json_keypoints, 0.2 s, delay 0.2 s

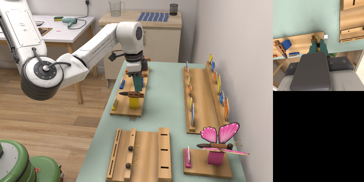R 746 2 139, 12 -2 -99, -8 -100 1, 15. Base. Camera 759 -765 638, -2 83 -56, 100 2 -2
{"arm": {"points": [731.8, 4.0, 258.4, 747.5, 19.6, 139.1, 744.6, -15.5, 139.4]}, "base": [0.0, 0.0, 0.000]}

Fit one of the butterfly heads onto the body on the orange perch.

{"arm": {"points": [746.7, 104.6, 270.9, 761.9, 112.7, 151.7, 760.1, 92.7, 151.8]}}
